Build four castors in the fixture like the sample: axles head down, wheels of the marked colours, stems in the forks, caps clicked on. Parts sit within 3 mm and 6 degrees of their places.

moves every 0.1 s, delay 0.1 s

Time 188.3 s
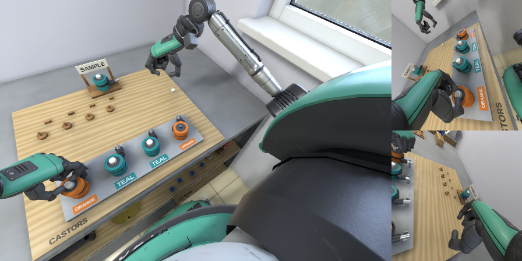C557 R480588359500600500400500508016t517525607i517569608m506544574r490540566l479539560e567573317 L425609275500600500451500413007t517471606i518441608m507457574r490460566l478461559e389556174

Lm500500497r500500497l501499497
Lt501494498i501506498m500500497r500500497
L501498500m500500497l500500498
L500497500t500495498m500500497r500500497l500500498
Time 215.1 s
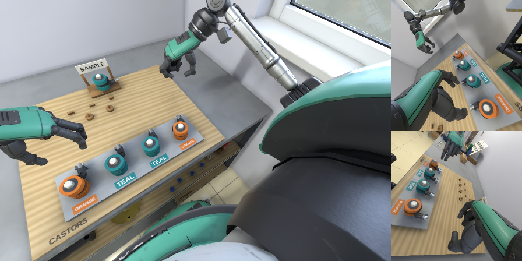C557 R492586355500600500404500473020t516522606i517572608m506543574r490541565l478539559e575568317 L429585287499600502421500438062t515492624i524415625m506415625r490460566l479461560e387561197

hold
hold
hold
hold
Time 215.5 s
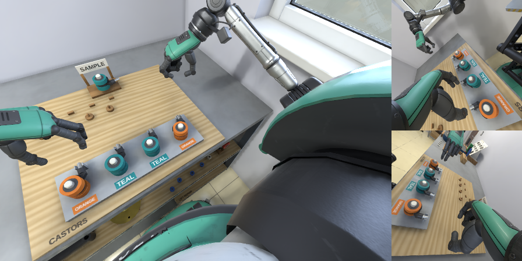C557 R492586355500600500404500473020t516522606i517572608m506543574r490541565l478539559e575568317 L429585287499600502421500438062t515492624i524415625m506415625r490460566l479461560e387561197

done
